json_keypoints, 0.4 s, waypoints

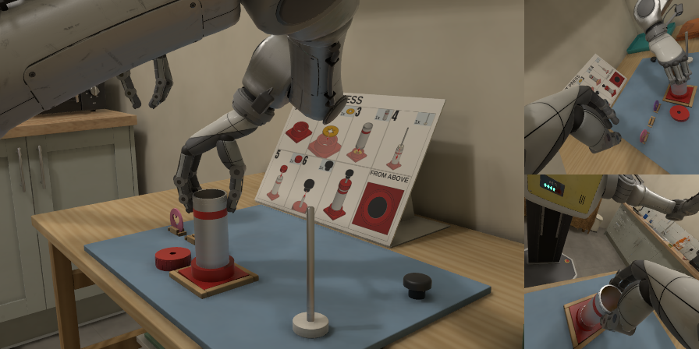R 544 2 138, 0 0 -100, -64 77 0, 43, tips 14 22 134, 26 82 136, 6 79 135, -11 75 132. L 561 276 275, 0 0 -100, -87 50 0, 14, tips 16 -35 134, 25 -66 135, 7 -66 135, -11 -66 131. Camera 159 -695 365, 55 80 -23, 82 -57 -2
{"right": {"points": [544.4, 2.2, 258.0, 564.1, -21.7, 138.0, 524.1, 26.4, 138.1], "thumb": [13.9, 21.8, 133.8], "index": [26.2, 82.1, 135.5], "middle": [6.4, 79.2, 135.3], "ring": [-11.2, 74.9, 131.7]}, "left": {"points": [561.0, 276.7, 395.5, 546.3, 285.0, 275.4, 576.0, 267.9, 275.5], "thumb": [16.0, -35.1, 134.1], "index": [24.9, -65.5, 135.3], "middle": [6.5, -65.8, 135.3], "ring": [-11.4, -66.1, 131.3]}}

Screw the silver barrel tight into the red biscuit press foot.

{"right": {"points": [544.8, 1.5, 268.6, 565.5, -23.7, 148.5, 523.6, 27.0, 148.7], "thumb": [13.9, 20.8, 133.9], "index": [26.1, 83.3, 135.5], "middle": [6.4, 80.4, 135.3], "ring": [-11.2, 77.0, 131.7]}, "left": {"points": [561.4, 277.0, 395.1, 546.5, 285.3, 275.1, 576.5, 268.0, 275.2], "thumb": [15.9, -35.3, 134.1], "middle": [6.5, -65.3, 135.5], "ring": [-11.4, -66.7, 131.3]}}
